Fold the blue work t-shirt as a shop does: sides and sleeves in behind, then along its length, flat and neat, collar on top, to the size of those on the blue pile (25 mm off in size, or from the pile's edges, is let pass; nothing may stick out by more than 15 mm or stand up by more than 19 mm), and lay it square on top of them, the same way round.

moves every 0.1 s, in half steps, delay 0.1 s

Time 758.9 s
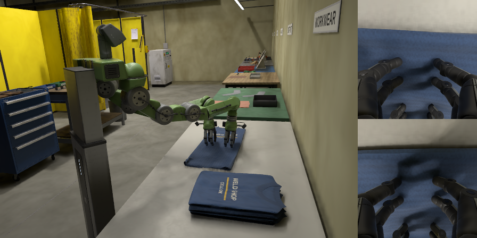C517 R571661640492600502467499406050t518467647i518533647m482533647r482467647e509597599 L543661649507600497533501594050t519533646i518467646m482467646r482533646e461607647

R494500499 L496502501
R494502499
L496502501
R496502499 L496504501
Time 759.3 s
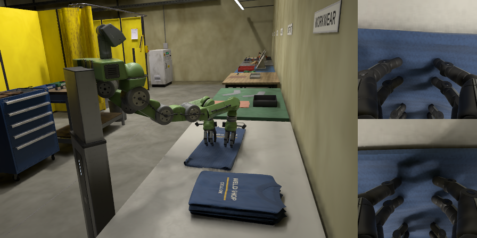C517 R571662640493600502467500406050t518467647i518533647m482533647r482467647e509597599 L543662649507600497533501594049t519533646i518467646m482467646r482533646e461608647

R496504499t501500500 L498504500
L498506500
hold
Li500499501
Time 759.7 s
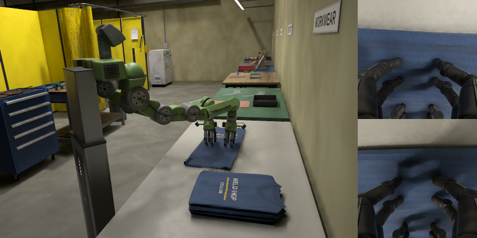C517 R571662640493600502467500406050t519467647i518533646m482533647r482467647e509597599 L543662649507600497533501594049t519533646i518467646m482467646r482533646e462607647

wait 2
Rt500505500i500495500m500495500r500505500 Lt500496500i500504500m500505500r500496500
Li500505500
Rm500495500 Lt500495500r500495500
R496504499t500505500i500495500m500495500r500505500 L496506501t500495500i500504500m500505500r500496500
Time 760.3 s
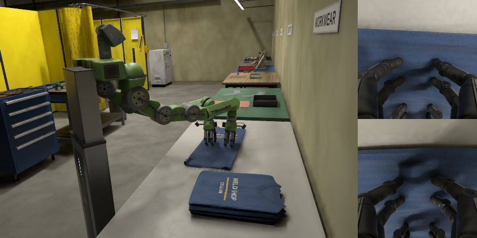C517 R571662640493600502467500406045t519470647i518530646m482529647r482470647e509597599 L543662649507600497533501594045t519530646i518469646m482471646r482530646e462607647

Rt500505500i500495500m500495500r500505500 Li500504500r500495500
Rm500495500r500505500 Lt500496500i500504500m500504500
Rt500505500i500495500m500495500r500505500 Lt500496500i500504500m500504500r500496500
Rt500505500i500495500m500495500r500505500 Lt500496500i500504500m500504500r500496500
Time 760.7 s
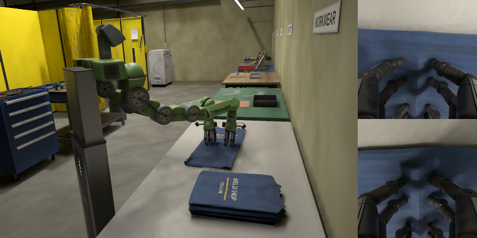C517 R571662640493600502467500406037t519474647i518527646m482524647r482475647e509597599 L543662649507600497533501594038t519526646i518472646m482475646r482526646e462607647

Rt500505500m500495500r500505500 Lt500496500m500504500r500496500
Rt500505500i500495500m500495500r500505500 Lt500496500i500504500m500504500r500496500
Rt499505500m500495500r500505500 L496508501t500496500m500504500r500496500
Rt499505500i500496500m500495500r500505500 Lt500496500i500504500m500504500r500496500
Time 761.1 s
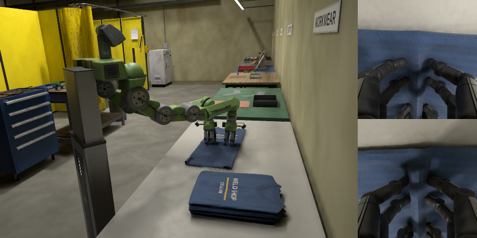C517 R571662640493600502467500406027t519480647i518522646m482519647r482480647e509597599 L543662649507600497533501594031t519522646i518475646m482479646r482522646e462607647

Rt500505500i500496500m500494500r500505500 L496506501t500496500m500504500r500496500
Rt500505500i500496500m500494500r500505500 Lt500496500m500504500r500496500
R498506498t500505500i500496500m500494499r500506500 Lt500496500i500503501m500504500r500496500
Rt500505500i500495500m500493499r500506500 Lt500496500i500503501m500505500r500496500
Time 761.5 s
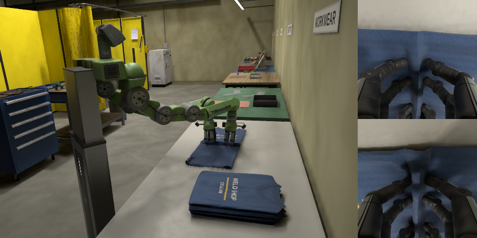C517 R571662640493600502467500406019t518484647i518519646m482515648r482485647e509597599 L543662649507600497533501594024t519518646i518477646m482483646r482517646e462607647

R495504497t500506500m500493499r500506499 Lt500496500m500505500r500496500
Rt500501500i500495500m500493499r500507499 Lt500496500i500504500m500505500r500495500
Ri500494500m500497499r500508499 L496508501t500496500i500505500m500505500r500495500
Rt500500499 Lt500496500m500505500r500495500
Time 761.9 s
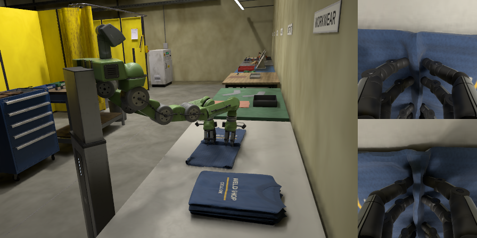C517 R571661640493600502467500406015t518487647i518517647m482514648r482487648e509597599 L543662649507600497533501594019t519515646i518479646m482488647r482513647e462607647

Ri500493499r500503498 Lt500495500i500505500m500506500r500495500
Rt500503499i500496499m500494498r500506498 Lt500495500i500505500m500507499r500494500
Rt500512495i500484493m500481492r500519491 L496508501t500495500i500505500m500508499r500493499
Rt500521490i500472485m500468483r500531483 L496508501500500502500t500500499i500505500m500509499r500492499
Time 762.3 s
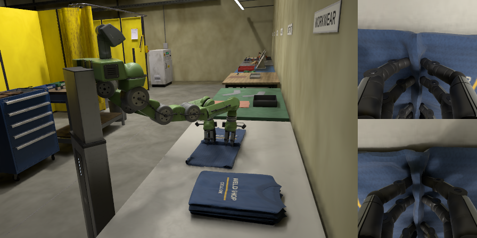C517 R571661640493600502467500406013t518486647i518515647m482514648r482488648e509597599 L543662649508600497533501594014t518512647i518481647m482490648r482511648e462607647

Rt500524487i500466480m500464478r500535477 Li500506499m500504498r500496498
Rm500465478 Lt500494497i500508497m500512494r500489495
L494506501t500483493i500520491m500525486r500476487
L496506501t500476488i500531483m500536477r500465478
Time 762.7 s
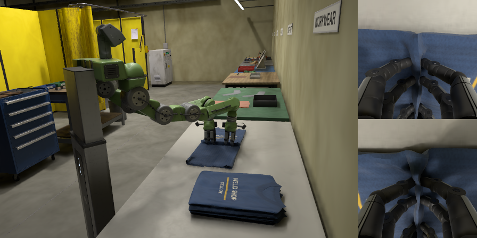C517 R571662640493600502467500406003t518492645i518510645m482510647r482492646e509597599 L543662649507600497533501594009t518510646i518485646m482491648r482510648e462606647

R498504498 L496506501t500477488i500531483m500538475r500462476
Li500530483r500463476
R496504499 L496506501
L496508501
hold
R498506498
hold
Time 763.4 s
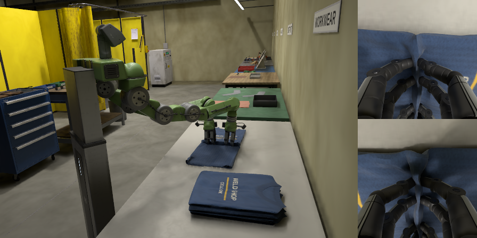C517 R571662640493600502467500406003t518492645i518510645m482510647r482492646e509597599 L543662649507600497533501594002t518506645i518487645m482491648r482509647e462607647

Ri500469482
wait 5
R496504499
hold
hold
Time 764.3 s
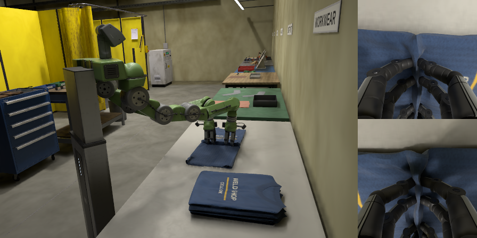C517 R571662640493600502467500406003t518492645i518510645m482510647r482492646e509597599 L543662649507600497533501594002t518506645i518487645m482491648r482509647e462607647

R498506498
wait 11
R496500499 L496504501
R496488499e500486500 L496492501e498488500
R498470498e502468500 L496474501e500472500
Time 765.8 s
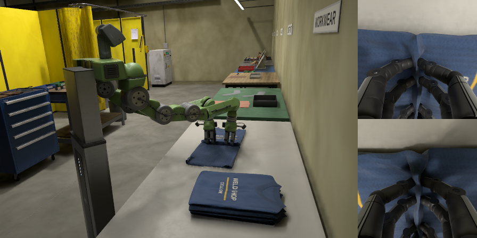C517 R571662640493600502467500406003t518492645i518510645m482510647r482492646e509597599 L543662649507600497533501594002t518506645i518487645m482491648r482509647e462607647

R498450498e502456502 L496454499e500458500
R494448499e502454502 L494448499e500454500
R494450499e502454502 L494450499e500454502
R496458499e504454501 L496456501e502454502
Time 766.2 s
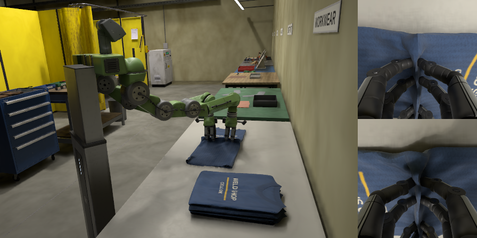C517 R571654640492600502467499406003t518492645i518510645m482510647r482492646e509590599 L543654649507600497533501594002t518506645i518487645m482491648r482509647e462600646

R498460498e504456501 L498460500e502456502
R496460499e502458502 L498460500e502458502
R496460499e502460502 L496462501e500458502
R496464499e502460502 L496464501e500458502
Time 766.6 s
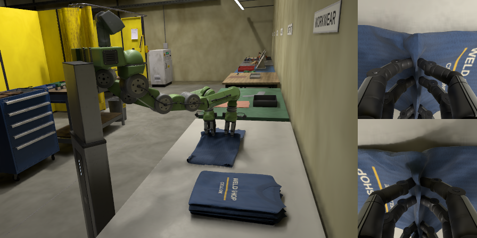C517 R571645640492600502467500406003t518492645i518510645m482510647r482492646e509581599 L543646649507600497533501594002t518506645i518487645m482491648r482509647e462591647

R496474499e504464501 L494476501e500462502
Re504478501 L496488501
hold
hold
